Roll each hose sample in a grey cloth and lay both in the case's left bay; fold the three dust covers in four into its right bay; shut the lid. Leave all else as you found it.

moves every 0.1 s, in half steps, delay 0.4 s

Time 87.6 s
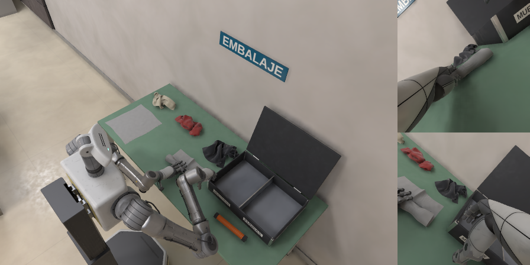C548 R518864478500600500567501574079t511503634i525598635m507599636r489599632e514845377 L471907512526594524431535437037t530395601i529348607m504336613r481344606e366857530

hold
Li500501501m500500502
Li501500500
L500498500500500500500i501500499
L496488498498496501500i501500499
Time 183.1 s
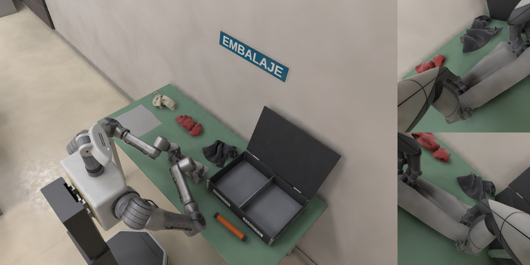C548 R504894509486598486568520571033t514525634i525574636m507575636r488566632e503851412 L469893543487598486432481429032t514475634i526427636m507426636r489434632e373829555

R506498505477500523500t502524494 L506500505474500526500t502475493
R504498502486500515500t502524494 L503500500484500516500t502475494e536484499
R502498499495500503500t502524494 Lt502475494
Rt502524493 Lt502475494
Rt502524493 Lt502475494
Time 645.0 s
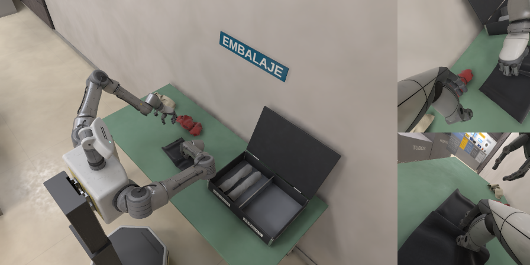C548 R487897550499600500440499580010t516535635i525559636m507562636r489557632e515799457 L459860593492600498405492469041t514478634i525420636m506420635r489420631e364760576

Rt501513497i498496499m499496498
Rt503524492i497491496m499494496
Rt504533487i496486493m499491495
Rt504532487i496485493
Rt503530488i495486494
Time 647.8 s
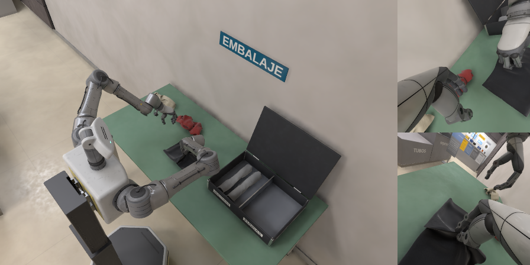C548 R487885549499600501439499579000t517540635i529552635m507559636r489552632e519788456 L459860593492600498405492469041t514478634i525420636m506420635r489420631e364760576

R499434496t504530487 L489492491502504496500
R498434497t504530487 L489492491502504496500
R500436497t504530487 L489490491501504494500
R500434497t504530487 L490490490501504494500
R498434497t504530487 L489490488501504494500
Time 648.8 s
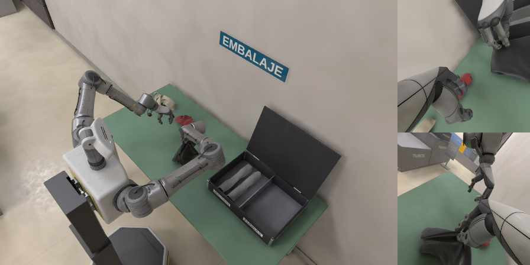C548 R487852549499600501440499580000t517540635i529552635m507559636r489551632e523765451 L453856590501600500403501476041t514478634i525420636m506420635r489420631e351762575

R513472481500526500500t504530487 L489492488501504494500
R511474480500524500500t504530487 L487492489501502494500
R511474480500524500500t504530487 L489490491501502494500
R513474481500526500500t504530487 L489492491501504494500
R513474481500526500500t504530487 L490492490501504494500
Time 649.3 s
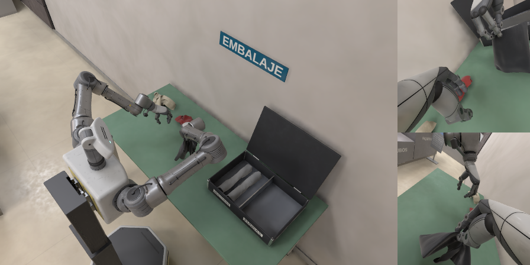C548 R491844546500600500458500591000t517540635i529552635m507559636r489551632e521749448 L451854588506600501402506480041t514478634i525420636m506420635r489420631e345763574

R513474481500526500500t504530487 L490490490501504494500
R512472482500526500500t504530487e511498480 L489490491501504494500
R512472482500526500500t504530487e507494483 L489492491501504494500
R510472483500526500500t504530487e506494484 L489492491501504494500
R511478485500522500500t504530487e504494488 L489492491501504494500
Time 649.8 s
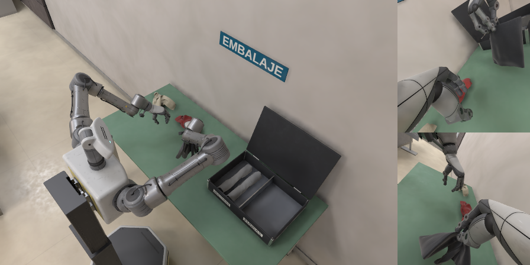C548 R494837541500600500481500598000t517540635i529552635m507559636r489551632e526747440 L448852586512599502402512483041t514478634i525420636m506420635r489420631e339764573

R507486490t504530487
R501494494500502500500t504530487
Rt504530487
Rt504530487
Rt504530487
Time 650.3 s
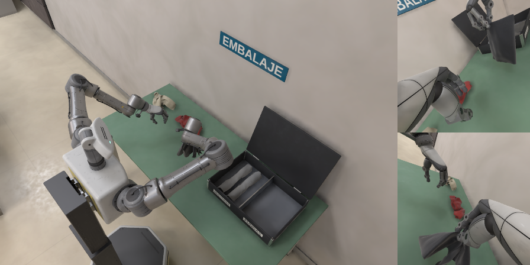C548 R498830538500600500503500600000t517540635i529552635m507559636r489551632e527745435 L445850585517599502402517487041t514478634i525420636m506420635r489420631e334765571

Rt504530487
Rt504530487
Rt504530487
Rt504530487
Rt504530487
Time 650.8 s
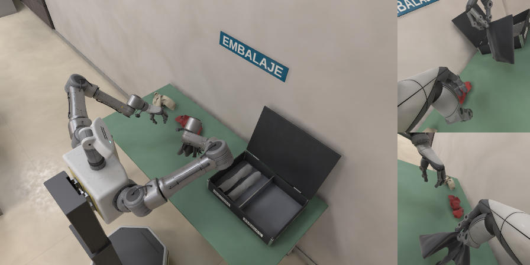C548 R498830538500600500503500600000t517540635i529552635m507559636r489551632e527745435 L445850585517599502402517486041t514478634i525420636m506420635r489420631e334765571

Rt504530487
Rt504530487
Rt504530487
Rt504530487
Rt504530487
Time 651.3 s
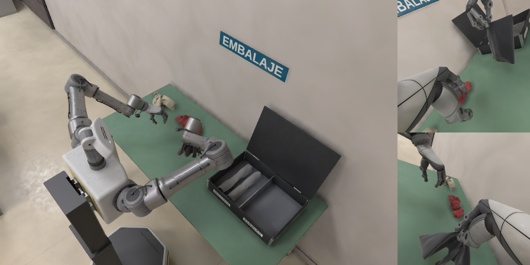C548 R498830538500600500503500600000t517540635i529552635m507559636r489551632e527745435 L445850585517599502402517486041t514478634i525420636m506420635r489420631e334765571

Rt504530487
Rt504530487
Rt504530487
Rt504530487
Rt504530487
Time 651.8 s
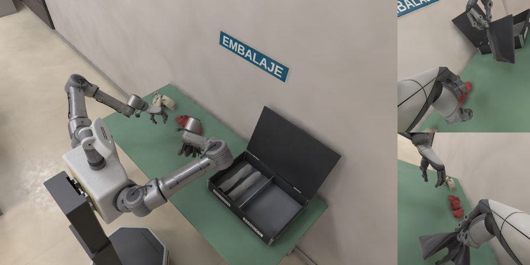C548 R498830538500600500503500600000t517540635i529552635m507559636r489551632e527745435 L445850585517599502402517486041t514478634i525420636m506420635r489420631e334765571

Rt504530487
Rt504530487
R501500494t503528488i492486494m499489495
R506512488500488500500t503524491i493488495m499490496 L496498501
R513524481500474500500t502521492i493489495m499491496 L492498503501502502500
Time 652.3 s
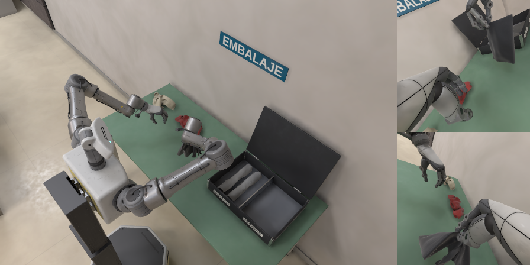C548 R498830538500600500503500600000t517540635i529552635m507559636r489551632e527745435 L445850585517599502402517486041t514478634i525420636m506420635r489420631e334765571

R517528478500468500500t502520493i494490496m499492497 L492498506
R518528477500468500500t502519494i495491497 L492498506500502503500
R517528478500468500500t502518494m500493497 L489500505
R517526478500468500500t502518495e485480518 L489500505500500503500
R517526478500470500500t502517495i497491497e497504510 L489500505501500504500
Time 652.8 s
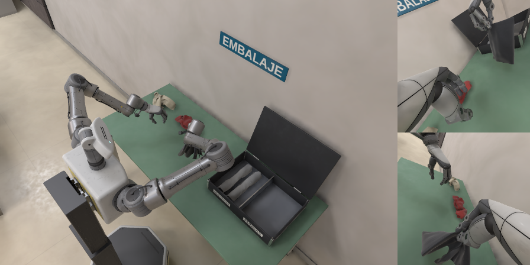C548 R500835535500600500487500599000t517539635i526552635m507558636r489551632e528746433 L444850586516599502402516487041t514478634i525420636m506420635r489420631e334764571

R517528478500470500500t502517495e517540493 L492498506
R515530477500468500500t502517495m499493497e531570481 L492498506501502502500
R512530479500468500500t502516495e531582481 L492498506500502503500
R501536492500474500500t502516495i498490496e517574500 L491500504500502503500
R490540507500478500500t502515495e505568518 L489500505501502504500
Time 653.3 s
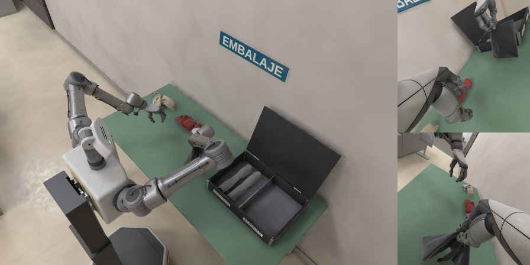C548 R505843530500600500459500591000t517539635i525554636m507558636r489551632e529746433 L441851589513599502402514488041t514478634i525420636m506420635r489420631e335760571

R483542514500480500500t502515495e498562528 L487500506
R480544517499484498500t502516495 L490500507
R476544522495490496500t502516495i496491497 L491500504500502503500
R469542529494494495500t502516495 L491498504501502504500
R466542531493498493500t502516495 L492498506
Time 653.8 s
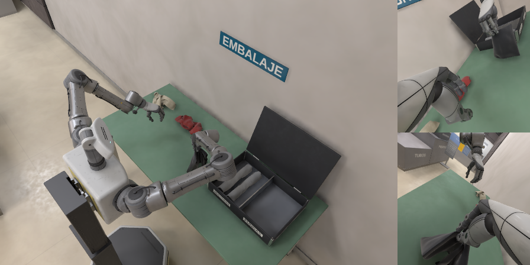C548 R505853530500600500438500578000t517539635i527553636m507558637r489551632e533764434 L438851591511599501401511490041t514478634i525420636m506420635r489420631e336755570

R465542534493498490500t502516495 L491500504500500503500
R464542535493498490500t502516495 L489500505500502503500
R464544533493498493500t502516495e457528564 L492498506500502503500
R466542531493498493500t502516495 L492498503500502503500
R467540533493498490500t502516495 L491500504501502504500
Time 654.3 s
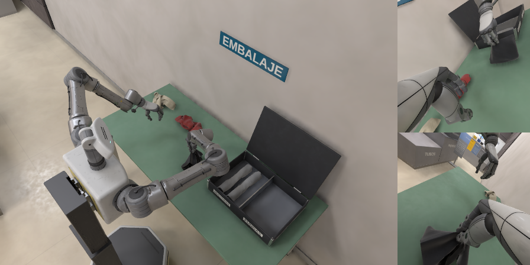C548 R497866539505600494434508574000t516539635i525553635m507558637r489551632e526772448 L436852593509600501401509490041t514478634i525420636m506420635r489420631e339751570

R468536530492498489500t502516495 L489500505
R471528528489500488500t502516495 L490498507
R472526527489500488500t502516495 L492498506500500503500
R471526525489500488500t502516495 L491498504501502504500e521494502
R474526526489500488500t502516495 L493498505e505510504
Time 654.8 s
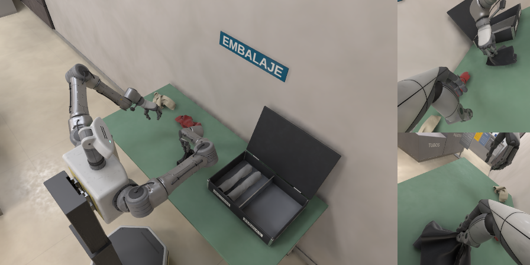C548 R488878548513598485433520572000t516539635i525553635m507558637r489551632e513779464 L433852596506600501400506492041t514478634i525420636m506420635r489420631e343746570

R474526526489500488500t502516495 L489502505500502503500e501514504
R472526527489500488500t502516495 L487500506500502503500e503512505
R471526525488500486500t502516495 L488500504500500503500e505508504
R475522523491498487500t502516495e399564534 L491498504500500503500e507504500
R479518519492500489500t502516495e390568529 L490498507500502503500e508504504
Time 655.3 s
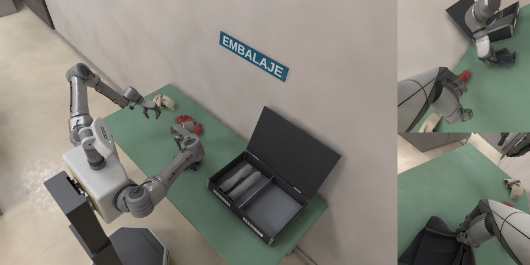C548 R481886556523594474436535569000t516539635i525553635m507558637r489551632e496787477 L431852598504600501400504494041t514478634i525420636m506420635r489420631e344745569

R486514508494500492500t502516495e400554522 L492498506500502503500e508506501
R490506497497500495500t502516495 L491498504e507506503
Rt502516495 L494498502e507504503
Rt502516495 Le508506504
Rt502516495
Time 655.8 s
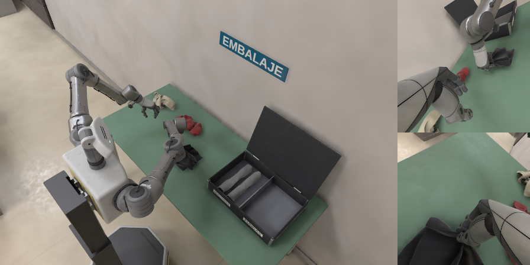C548 R476892562532588465440548564000t516539635i525553635m507558637r489551632e471801485 L427853601501600500400501495041t514478634i525420636m506420635r489420631e343746570

Rt502516495
Rt502516495
R499494491t502516495
Rt502516495
Rt502516495
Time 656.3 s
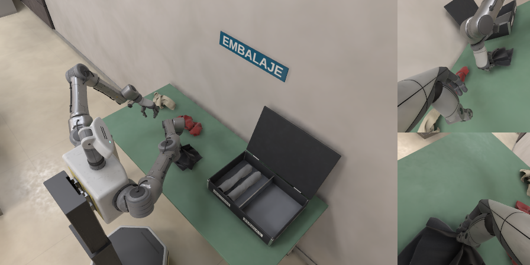C548 R476892562532588464441548564000t516539635i525553635m507558637r489551632e469802485 L427853601501600500400501495041t514478634i525420636m506420635r489420631e343746570

R499496491t502516495 L500496497
Rt502516495
Rt502516495 L498496497
Rt502516495
R500496490505500504500t502516495 L502500489501504502500t500499500i500501500m500501500r500501500
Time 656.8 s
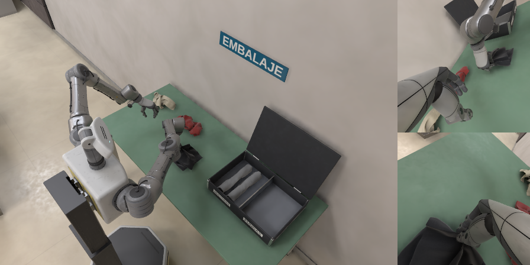C548 R476892562533588464441548564000t516539635i525553635m507558637r489551632e469802485 L427853602501600500400501495041t514478634i525420636m506420635r489420631e343746570

R502496489513500511500t502516495e580492475 L506506474506512501500e499516508
R505494487519500516500t502516495e595498465 L509510461507518500500e492526506
R505496487521500519500t502516495e579502463 L508510460507518500500e492524506
R505496489521500519500t502516495 L506510459507518500500
R503496490520500518500t502516495 L504512460506518498500
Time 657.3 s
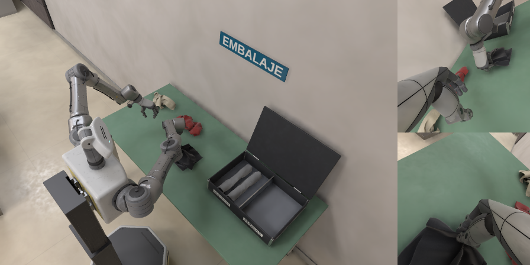C548 R475892562530590468439544566000t516539635i525553635m507558637r489551632e478800483 L427854599500600502400500499040t514477634i524421636m506421635r489420631e343747570

R503496490521500519500t502516495 L507512461506518498500
R505496489521500519500t502516495 L508510460507518500500
R507498490520500518500t502516495 L508510460507518500500
R506498491520500518500t502516495 L508512460507518500500
R501500492516500516500t502516495 L505508469504514499500
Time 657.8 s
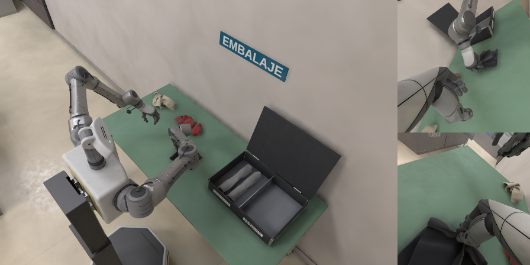C548 R476892561514598486433520572000t516539635i525553635m507558637r489551632e498801472 L429857589502600509401501516040t514477634i524421636m506421635r489421631e341751571

Rt502516495 L501502484
Rt502516495 L499498496500502500500
Rt502516495
Rt502516495
Rt502516495
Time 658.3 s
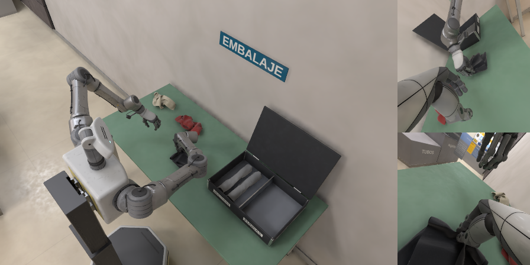C548 R477892560500600500432500573000t516539635i525553635m507558637r489551632e506806464 L431860582503599513404499529040t514477634i524421636m506421635r489421631e342753571

Rt502516495
Rt502516495
Rt502516495 L500498497
Rt502516495
Rt502516495
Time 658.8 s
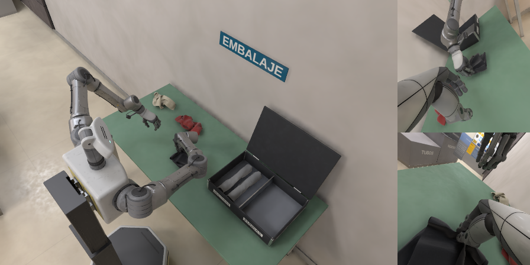C548 R477893560500600500432500573000t516539635i525553635m507558637r489551632e506806464 L431860582503599513404499530040t514477634i524421636m506421635r489421631e342753571

Rt502516495
Rt502516495 L501498492502502499500
Rt502516495 L515510470505512497500
Rt502516495 L532522448507522495500
Rt502516495 L537528437508526494500
Rt502516495 L538528436510526493500
Rt502516495 L537526437510528493500
Rt502516495 L535526436510528493500
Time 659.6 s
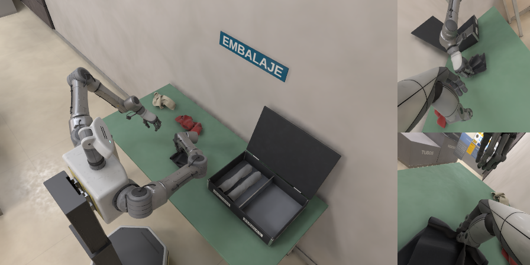C548 R477892560500600500432500573000t516539635i525553635m507558637r489551632e506806464 L434862578506599515406500535040t514477634i524421636m506421635r489421631e344756573

Rt502516495 L535528436510528493500
Rt502516495 L538528436510528493500
Rt502516495 L539526438510526493500
Rt502516495 L533526443508524494500
Rt502516495 L521514463504516495500
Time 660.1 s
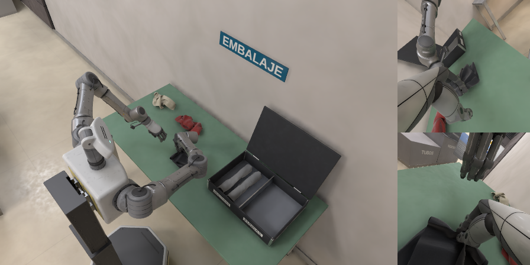C548 R477892561500600500432500573000t516539635i525553635m507558637r489551632e506806464 L445870562516596521419501558040t514477634i524421636m506421635r489421631e353766576

Rt502516495
Rt502516495 L498498497
Rt502516495
Rt502516495
Rt502516495
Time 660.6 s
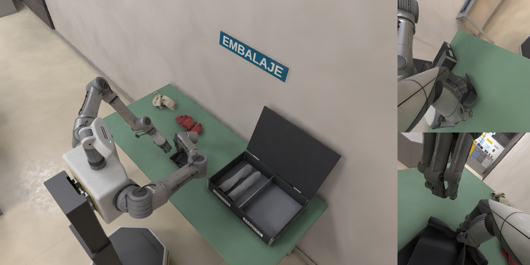C548 R477893560500600500432500573000t516539635i525553635m507558637r489551632e506806464 L453876549525594523432500573040t514477634i524421636m506421635r489421631e361774577

Rt502516495
Rt502516495
Rt502516495 L499498498
Rt502516495
Rt502516495
Rt502516495
Rt502516495 L511508495t500498500i500501500r500502500
Rt502516495 L529524489501500502500t500494499i500504499m500501500
Rt502516495 L540536484t500498500i500502500
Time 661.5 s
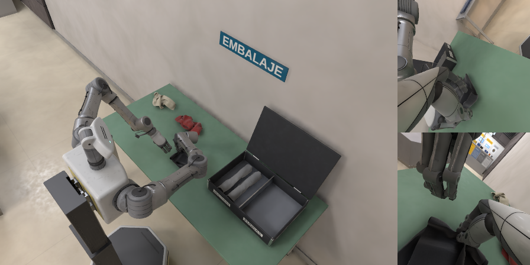C548 R477893560500600500432500573000t516539635i525553635m507558637r489551632e506806464 L453876549526594523432501573040t514477634i524421636m506421635r489421631e361774577

Rt502516495 L543538482t500498500i500502500
Rt502516495 L535534487t500495499i500503500m500502500r500501500
Rt502516495 L521528492t500501500i500501500
Rt502516495 L510522497t500501500
Rt502516495 L509522499
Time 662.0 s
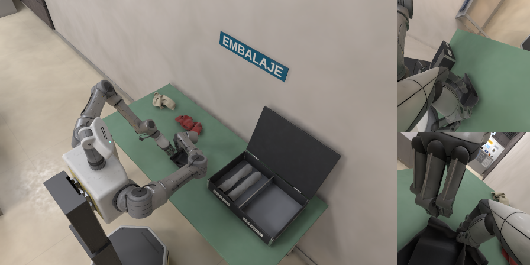C548 R477893561500600500432500573000t516539635i525553635m507558637r489551632e506806464 L461884547524594523432500573035t515474634i524423635m506422635r489423631e370780577

Rt502516495 L509522499
Rt502516495 L512522499
Rt502516495 L509518499
Rt502516495
Rt502516495
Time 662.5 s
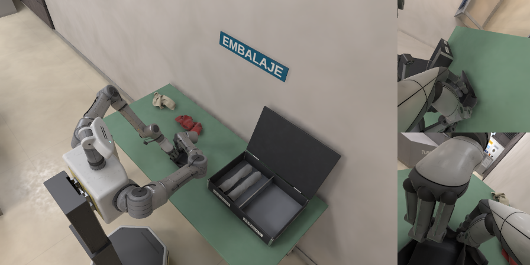C548 R477892561500600500432500573000t516539635i525553635m507558637r489551632e506806464 L465891547525594523432500573033t515474634i524425635m506424635r489424631e374788576

Rt502516495
Rt502516495
Rt502516495 Lt500497500i500503500m500503500r500504500
Rt502516495 L499498498t501496500i500505500m500504500r500505500
Rt502516495 L497498500t501496500m500507500r500505500
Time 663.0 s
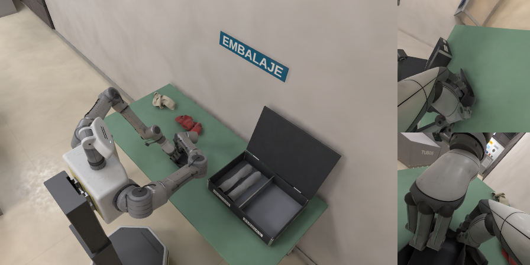C548 R477892560500600500432500573000t516539635i525553635m507558637r489551632e506806464 L466894547525594523432500573033t515474634i524425635m506424635r489424631e375791576

Rt502516495 L496498501t501496500i500505500m500504500r500505500
Rt502516495 Lt501497500i500505500m500505500r500505500
Rt502516495 Lt500497500i500505500m500504500
Rt502516495 L499498498t501497500i500505500m500505500r500504500
Rt502516495 Lt501496500i500505500m500505500r500505500
Rt502516495 Li500505500m500505500r500505500
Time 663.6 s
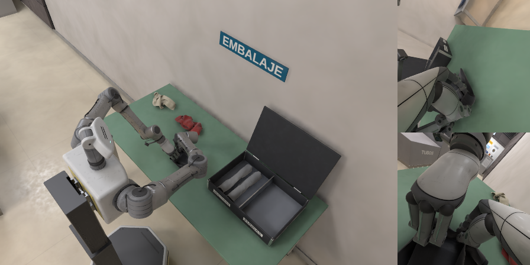C548 R477893561500600500432500573000t516539635i525553635m507558637r489551632e506806464 L466894547525594523432500573022t515469634i525430635m506430635r489430631e374791576

Rt502516495 Lt501496500i500506500m500505500r500505500
Rt502516495 Lt501496500i500506500m500505500r500505500
Rt502516495 Lt501496500i500507499m500505500r500505500
Rt502516495 Lt501495500i500507499m500505500r500506500
Rt502516495 Lt501495500i500506499m500505500r500506500
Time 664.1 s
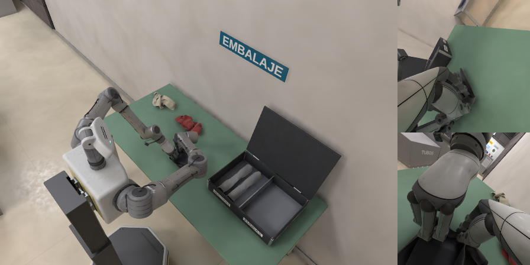C548 R477893561500600500432500573000t516539635i525553635m507558637r489551632e506806464 L466894547525594523432500573011t516465634i525438636m506437635r489437631e374791576

Rt502516495 Lt501494500i500506499m500506500r500506500
Rt502516495 Lt501497499m500506499
Rt502516495 Lt501490497i498505498m500503498
Rt502516495 Lt502481494i497510496m500505496
Rt502516495 Lt503473491i496513495m500507496
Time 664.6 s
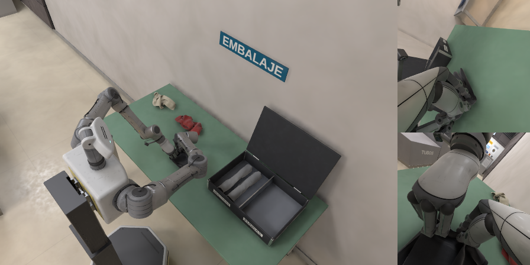C548 R477893561500600500432500573000t516539635i525553635m507558637r489551632e506806464 L466894547525594523432500573003t516463635i526444636m506443636r489446632e374791576

Rt502516495 Lt503473491
Rt502516495 Lt503475491i496514494
Rt502516495 Lt503475491
Rt502516495 Lt503475491
Rt502516495 Lt503475491
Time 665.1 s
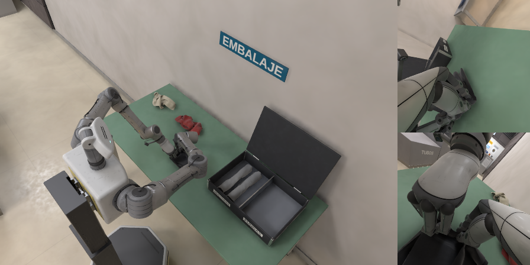C548 R477893561500600500432500573000t516539635i525553635m507557637r489551632e506806464 L466894547525594523432500573001t517461635i525445636m507444636r489448632e374791576

Rt502516495 Lt503475491
Rt502516495 Lt503475491
Rt502516495 Lt503475491
Rt502516495i498492497 Lt503475491
Rt501511496i499497499m500498498r500505500 Lt503475491
R500498497t500501498i500509501m500506499r500512500 Lt503475491
R502498496t499494499i501515500m500512499r500516501 Lt503475491
Rt499492499i500517500m500512499r500511500 Lt503476491
R501498494t499492500i500516499r500509500 Lt503476491
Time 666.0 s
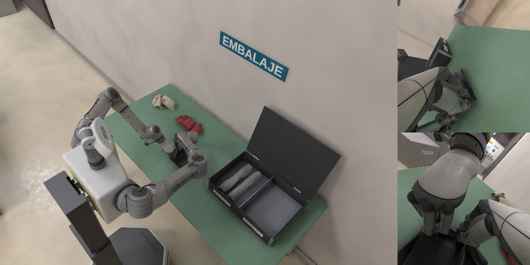C548 R477893561500600500432500573000t517539635i525553635m507558637r489552632e506806464 L466894547525594523432500573000t517461635i525444636m507444636r489448632e374791576

R499500496i499506499m500503500 Lt503476491
R500500497t500499500 Lt503476491
R500498497t500499500r500502500 Lt503476491
R508498501 Lt503476491
R516498506500502500500 Lt503476491
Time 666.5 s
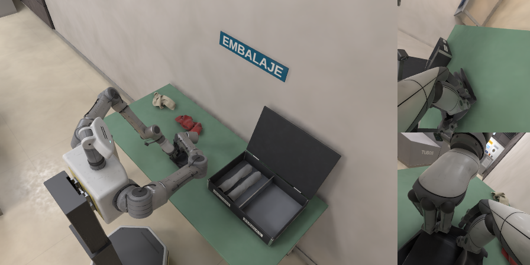C548 R477893560500600500432500573024t515531634i525572636m507571635r489569632e506806464 L466894547525594523432500573000t517461635i525444636m507444636r489448632e374791576

R517500507 Lt503476491
R517500507500502500500 Lt503476491
R519498509500504500500 Lt503476491
R520498508500504500500 Lt503476491
R520498508 Lt503476491
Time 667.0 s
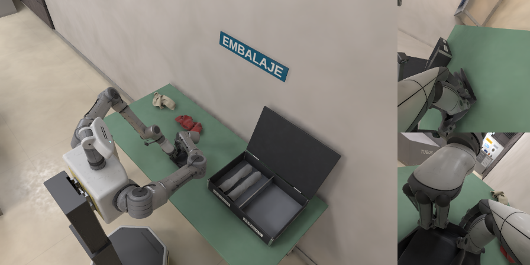C548 R480893562500600500433500574024t515531634i525571635m507571635r489571632e504808465 L466894547525594523432500573000t517461635i525444636m507444636r489448632e374791576

R517498507502504499500 L500498497t503476491
R520496508 Lt503476491
R522496507500504500500 Lt503476491
R520498508t500499501 Lt503476491
R516498506502502499500 Lt503476491
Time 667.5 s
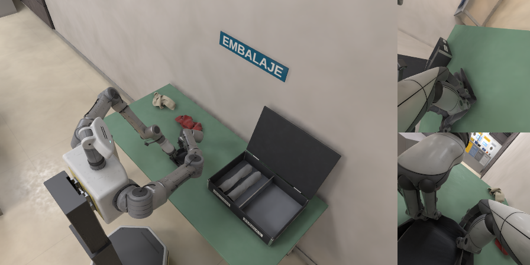C548 R485894565500600500435500576024t515531634i525571635m507571635r489571632e500809467 L466894547525594523432500573000t517461635i525444636m507444636r489448632e374791576

R510496500 Lt503476491
Lt503476491i497515494
Lt503476491
Lt503476491
Lt503475491
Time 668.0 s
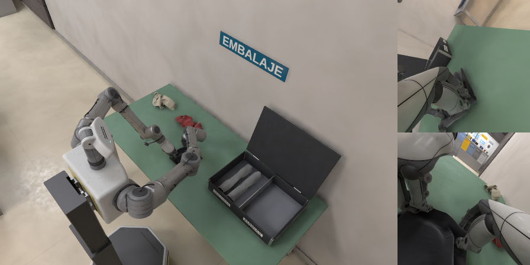C548 R491894568500600500437500577024t515530635i525571635m507571635r489571632e496810470 L466894547525594523432500573000t517461635i525444636m507444636r489449632e374791576

Lt503475491
Lt503475491
R497494492 Lt503475491
Lt503475491
Lt503475491
Lt503475491
Lt503475491
Rt501505500i500497500m500496500r500496500 Lt503475491
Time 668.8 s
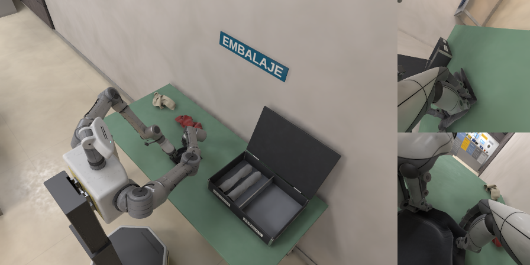C548 R491894568500600500437500577024t515530635i525571635m507571635r489571632e496810470 L466894547525594523432500573000t517461635i526445636m507444636r489449632e374791576

Rt501507500i500496500m500495500r500494500 Lt503475491
Ri500496500m500495500r500494500 Lt503475491
Rt501506500i500495500m500495500r500494500 Lt503475491
Rt501506500i500495500m500495500r500494500 Lt503475491
Rt501506500i500495500m500494500r500494500 Lt503475491
Rt501507499i500494500m500493499r500494499 Lt503475491
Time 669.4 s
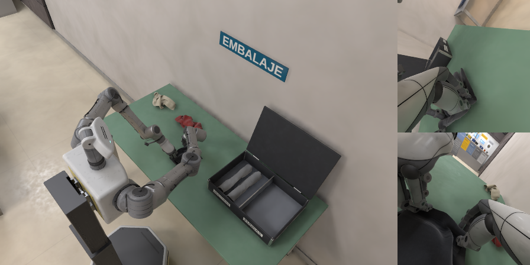C548 R491894568500600500437500577015t516536635i525567635m507566635r489566632e496810470 L466894547525594523432500573000t517461635i526445636m507444636r489449632e374791576

Rt501504499i500494500m499492499r500494499 Lt503475491
Ri500493499m499496498r500494500 Lt503475491
Ri500493499r500495500 Lt503475491
Ri500493499r500496500 Lt503475491
Lt503475491
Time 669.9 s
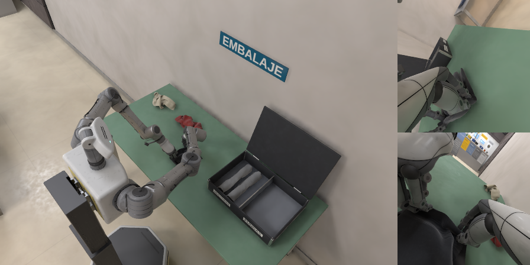C548 R491893568500600500437500577004t517540635i525561636m507560636r489557631e496810470 L466894547525594523432500573000t517461635i526445636m507444636r489449632e374791576

Rt501505499i499498499 Lt503475491
Rt502513496i498495498m500497499 Lt503475491
Rt502520493i497491496m500495498 Lt503475491
Rt503524491i497488495m500493497 Lt503475491
Rt503523491 Lt503475491
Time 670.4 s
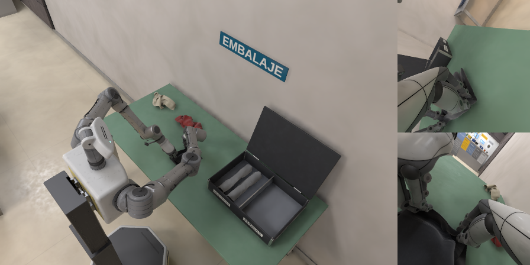C548 R491893568500600500437500577004t516538635i525555636m506560635r489552631e496810470 L466894547525594523432500573000t517461636i526445636m507444636r489449632e374791576

Rt503523491 Lt503475491
Rt503523491 Lt503475491
Rt503523491 Lt503475491
Rt503523491 Lt503475491
Rt503523491 Lt503475491
Rt503523491 Lt503475491
R500486493t503523491 L502486496500500503500t503475491
R505466489500498500500t503523491e519478499 L507466490495500506500t503475491
R508452487498496501500t503523491 L514450485491500509500t503475491
R510446486t503523491 L514446485493500510500t503475491
R510444486500498500500t503523491 L513444484493502510500t503475491
